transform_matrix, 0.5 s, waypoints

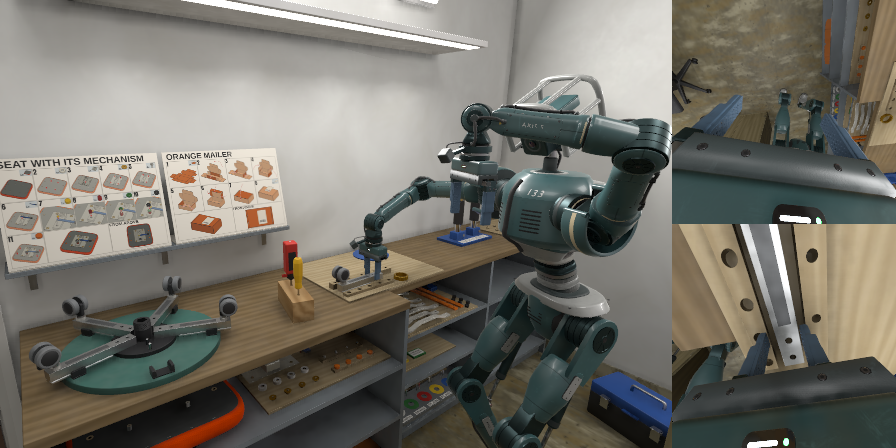R 427 -394 823, 0 -2 -100, 40 -92 1, 43. L 431 213 1201, 0 0 -100, 0 -100 0, 110. Base. Camera 964 1003 1408, -26 -93 -25, -96 27 1
right matrix: 0.918 0.397 -0.003 0.427 0.397 -0.918 -0.015 -0.394 -0.009 0.013 -1.000 0.823; gripper: 0.043
left matrix: 1.000 0.000 -0.001 0.431 0.000 -1.000 0.000 0.213 -0.001 0.000 -1.000 1.201; gripper: 0.110
base: 0.000 0.000 0.000

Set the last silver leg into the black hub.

right matrix: 0.917 0.398 -0.004 0.427 0.398 -0.917 -0.008 -0.392 -0.007 0.006 -1.000 0.817
left matrix: 1.000 0.000 0.000 0.430 0.000 -1.000 0.000 0.213 0.000 0.000 -1.000 1.202
